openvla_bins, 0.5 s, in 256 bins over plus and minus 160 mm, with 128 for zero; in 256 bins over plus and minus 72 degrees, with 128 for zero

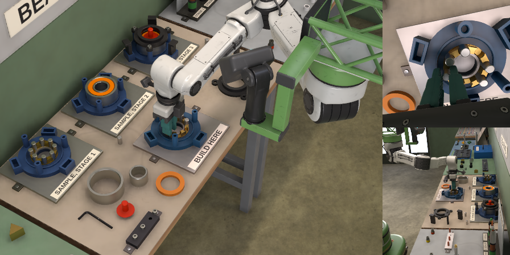R -65 1 1792, -1 68 74, 51 -63 59, 15. Base. Camera 1364, 0 -68 -73

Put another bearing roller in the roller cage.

128 120 119 128 129 129 53 128 128 128
